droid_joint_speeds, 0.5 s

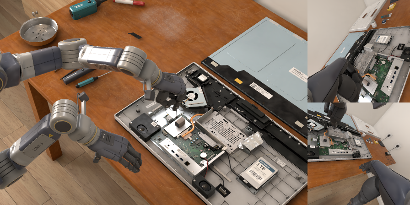R joints -71 56 39 97 -53 -99 6, 463 54 168, 0 0 -100, 100 0 0, 96, tips 15 -12 123, 21 106 124, 4 106 125, -13 107 122, -28 104 102. L joints 39 74 -60 83 41 -90 43, 614 256 169, 0 0 -100, -96 -27 0, 0, tips 23 -45 83, 17 -50 125, 6 -44 78, -10 -40 67, -22 -38 63. Torso joints 475. Camera 660 -754 1363, -7 65 -76, 100 7 -3

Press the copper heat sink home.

[0.00, 0.00, 0.00, 0.00, 0.00, 0.00, 0.00, 0.00, 0.000, 0.000, 0.000, 0.000, 0.000, 0.000, 0.000, 0.000, 0.000, 0.000, 0.000, 0.000, 0.000, 0.000, 0.000, -0.01, -0.16, -0.08, -0.15, -0.13, 0.23, -0.05, 1.00, -0.001, 0.001, -0.003, 0.000, 0.000, 0.000, 0.000, 0.000, 0.000, 0.000, 0.000, 0.000, -0.001, -0.002, -0.002, 0.000]
